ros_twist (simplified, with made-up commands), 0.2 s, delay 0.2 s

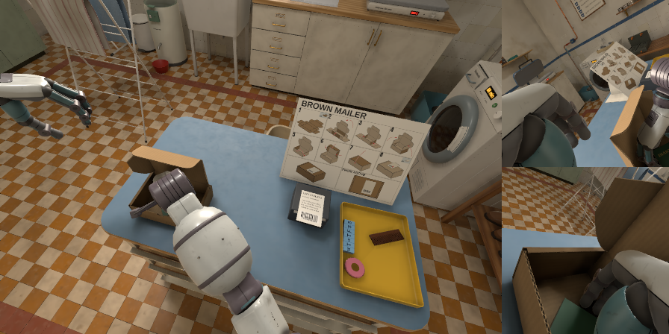R 751 220 27, 0 0 -100, 73 68 0, 67, tips 21 8 153, 30 95 155, 6 96 154. L 739 422 320, 18 -24 -95, -67 68 -30, 56, tips 21 -20 153, 30 -96 155, 6 -97 155. Base. Camera 441 -116 730, 60 14 -79, 28 -96 5

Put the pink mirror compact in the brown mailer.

right_twist: {linear: {x: -0.021, y: -0.001, z: 0.174}, angular: {x: 0.02, y: -0.91, z: 0.00}}
right_gripper: {position: 0.081}
right_thumb: {thumb_x: 0.003, thumb_y: 0.015, thumb_z: 0.000}
right_index: {index_x: 0.000, index_y: 0.000, index_z: 0.000}
right_middle: {middle_x: 0.000, middle_y: -0.010, middle_z: 0.001}
left_twist: {linear: {x: 0.000, y: 0.000, z: 0.000}, angular: {x: 0.00, y: 0.00, z: 0.00}}
left_gripper: {position: 0.057}
left_thumb: {thumb_x: 0.000, thumb_y: 0.000, thumb_z: 0.000}
left_index: {index_x: 0.000, index_y: 0.000, index_z: 0.000}
left_middle: {middle_x: 0.000, middle_y: 0.000, middle_z: 0.000}
cmd_vel: {linear: {x: 0.000, y: 0.000}, angular: {z: 0.00}}
